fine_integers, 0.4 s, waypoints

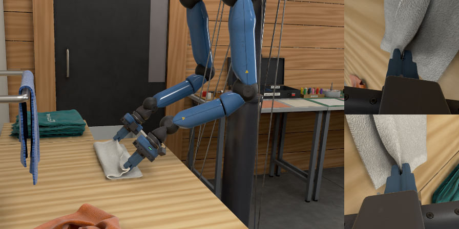R 420 -199 838, 72 0 -70, 70 0 72, 4. L 447 158 837, 72 0 -70, -70 0 -72, 4. Base. Camera 768 1541 1384, -32 -92 -23, -95 32 4
42001,-19944,83840,17555,17490,7374,445,44663,15757,83714,-17501,17488,-7340,450,0,0,0

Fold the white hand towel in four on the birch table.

41614,-19962,83719,17510,17465,7409,0,44613,15935,83669,-17453,17435,-7435,0,8,-16,0
